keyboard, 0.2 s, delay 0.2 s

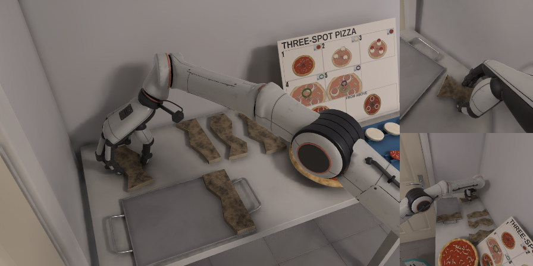R -201 705 645, -1 100 -1, -94 -1 -35, 52, tips 22 31 176, 33 99 178, 9 108 177, -14 57 90, -30 56 80. Base. Camera 726, -1 68 74, 100 1 0

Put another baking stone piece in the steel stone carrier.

> d9 r19 s7 e1 x15 ring 0 1 -2 little -1 1 -3
